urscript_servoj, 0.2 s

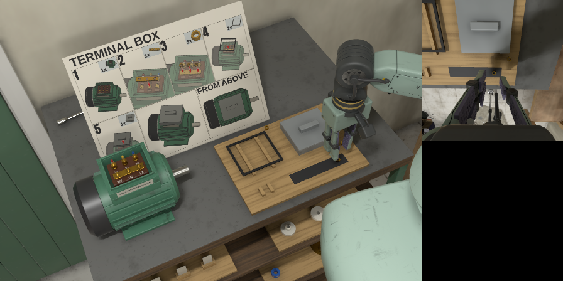R joints 68 104 -64 131 -62 99 -126, 541 8 931, 0 0 -100, 24 -97 0, 28. Torso joints 582. Base. Camera -112 332 1855, 62 -4 -78, -17 -98 -8
servoj([1.1929, 1.8169, -1.1168, 2.2940, -1.0838, 1.7267, -2.1910])
rq_move(196)
set_torso([0.582])
set_base([0.000, 0.000, 0.0000])

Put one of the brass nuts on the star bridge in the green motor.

servoj([1.1999, 1.7968, -1.1444, 2.3131, -1.1162, 1.7158, -2.1966])
set_base([0.000, 0.000, -0.0001])
